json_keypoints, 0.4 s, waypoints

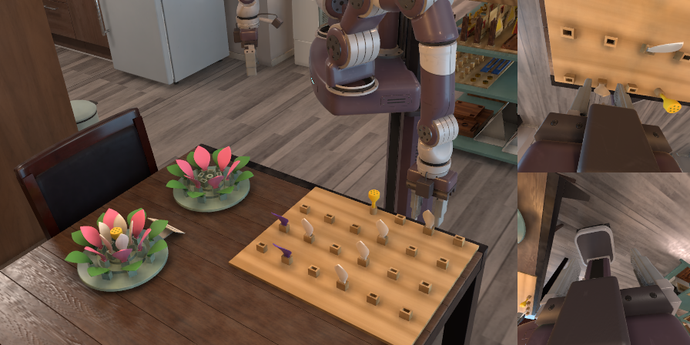R 321 -136 212, 0 0 -100, 0 -100 0, 94. L -78 470 69, 1 0 -100, 79 -61 0, 44. Base. Camera 239 1498 872, 5 -84 -54, -100 -1 -7
{"right": {"points": [321.3, -136.2, 331.9, 321.2, -79.5, 211.8, 321.2, -193.5, 212.0]}, "left": {"points": [-78.4, 469.7, 188.6, -52.7, 450.5, 68.7, -102.9, 489.6, 68.6]}, "base": [0.0, 0.0, 0.000]}

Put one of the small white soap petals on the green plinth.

{"right": {"points": [321.5, -136.2, 332.0, 321.4, -79.4, 211.9, 321.4, -193.4, 212.1]}, "left": {"points": [-78.7, 469.9, 188.7, -62.2, 457.7, 68.8, -93.6, 482.2, 68.6]}, "base": [0.1, -0.1, 0.000]}
